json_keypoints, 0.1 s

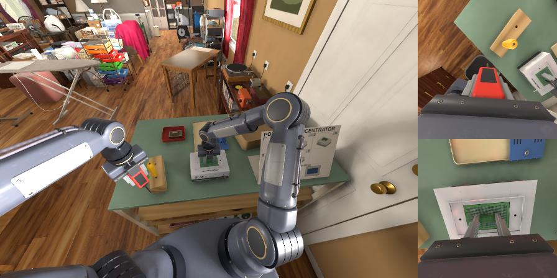R 459 -116 89, 1 -1 -100, -12 -99 1, 35. L 331 176 275, 0 0 -100, 57 -82 0, 42. Base. Camera 41 -11 737, 65 -16 -74, -24 -97 0
{"right": {"points": [458.1, -115.4, 209.3, 462.5, -88.9, 89.1, 456.1, -143.4, 89.4]}, "left": {"points": [330.8, 176.3, 395.5, 348.5, 150.7, 275.5, 312.9, 201.3, 275.4]}, "base": [0.0, 0.0, 0.000]}

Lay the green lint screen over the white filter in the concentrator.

{"right": {"points": [458.8, -115.9, 205.3, 461.6, -94.5, 85.2, 456.4, -138.1, 85.3]}, "left": {"points": [330.6, 176.5, 396.4, 344.5, 156.3, 276.5, 316.6, 196.0, 276.4]}, "base": [0.0, 0.1, 0.000]}
